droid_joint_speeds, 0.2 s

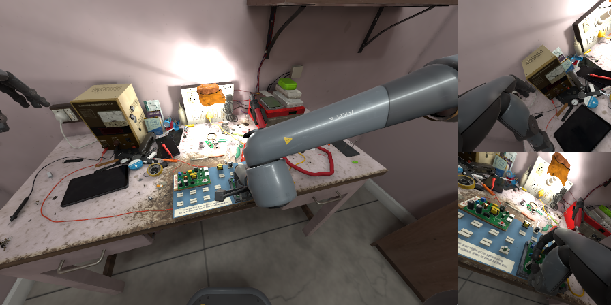R joints 121 62 -107 136 -115 60 -74, 400 -36 53, 3 7 -100, 100 7 3, 0, tips 17 34 107, 25 57 109, 6 45 64, -14 42 56. L joints -16 93 49 109 87 -88 28, 468 500 283, -1 0 -100, -98 -20 1, 96, tips 17 13 122, 29 -106 123, 6 -107 125, -18 -107 121. Torso joints 465. Base. Head 0 43. Camera 133 0 465, 73 0 -68, 0 -100 0

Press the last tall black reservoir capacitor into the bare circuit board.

[-0.03, -0.03, -0.01, -0.01, -0.04, 0.00, 0.02, 1.00, 0.000, 0.000, 0.000, 0.000, 0.000, 0.000, 0.000, 0.000, 0.000, 0.000, 0.000, 0.000, 0.00, 0.01, -0.01, -0.01, 0.00, 0.01, 0.00, 0.00, 0.000, 0.000, 0.000, 0.000, 0.000, 0.000, 0.000, 0.000, 0.000, 0.000, 0.000, 0.000, 0.000, 0.000, 0.000, 0.00, 0.00, 0.00]
